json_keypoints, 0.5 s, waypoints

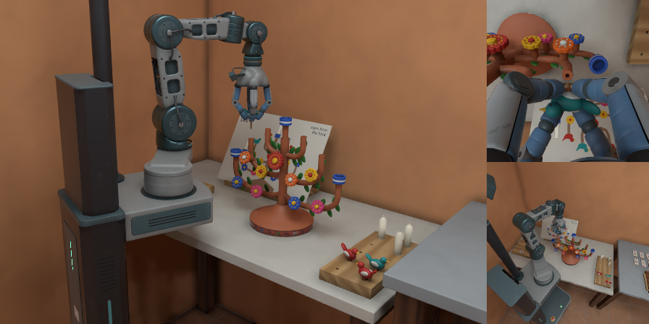R 404 114 343, 0 -1 -100, 44 90 0, 21, tips 0 -19 157, 20 0 157, 0 21 157, -21 0 157. Base. Camera -502 -1307 712, 50 81 -30, 85 -52 2
{"arm": {"points": [404.4, 114.8, 462.9, 395.3, 95.8, 343.0, 413.4, 132.5, 342.8], "thumb": [0.0, -19.0, 156.8], "index": [19.5, 0.0, 157.1], "middle": [0.0, 20.9, 156.8], "ring": [-20.7, 0.0, 157.3]}, "base": [0.0, 0.0, 0.000]}

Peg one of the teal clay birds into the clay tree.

{"arm": {"points": [405.5, 112.8, 449.3, 399.7, 100.7, 329.3, 411.3, 124.1, 329.2], "thumb": [0.0, -7.5, 151.2], "index": [2.2, 0.0, 148.1], "middle": [-2.0, 2.9, 146.8], "ring": [-1.9, 0.0, 147.9]}, "base": [0.0, 0.0, 0.001]}
